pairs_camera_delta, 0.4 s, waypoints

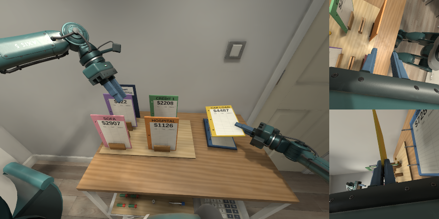R 350 78 595, -69 -38 62, 15 76 64, 4. L -154 -45 437, 50 79 36, 1 41 -91, 32. Base. Head 17 37. Camera 1338, 0 -80 -60

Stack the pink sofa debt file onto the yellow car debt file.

R: position x=+18 y=+33 z=+60 rotation rx=-3.5 ry=+0.5 rz=+2.9 grip=-4 | L: position x=-95 y=+50 z=+59 rotation rx=+12.8 ry=+1.9 rz=+5.1 | base forward=+0 left=+0 turn_left=+0.0 | head pan=-0.1 tilt=-0.1
